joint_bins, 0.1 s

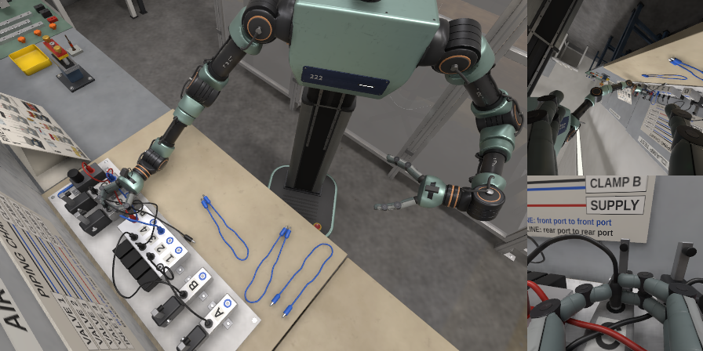R joints 0 37 42 26 39 102, 511 -658 900, 94 -34 1, -34 -94 10, 6, tips 0 -12 128, 12 11 131, -12 12 133. L joints -14 50 115 -62 86 27, 298 191 1059, -23 -91 -34, 93 -10 -36, 126, tips 0 75 145, 12 -74 147, -12 -74 147. Torso joints 804. Base. Camera 778 -80 1780, -50 -10 -86, -22 97 2

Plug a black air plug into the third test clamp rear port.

126 131 136 130 122 128 0 128 128 128 128 128 128 128 128 128 128 127 128 127 128 129 255 128 128 128 128 128 128 128 128 128 128 128 128 128
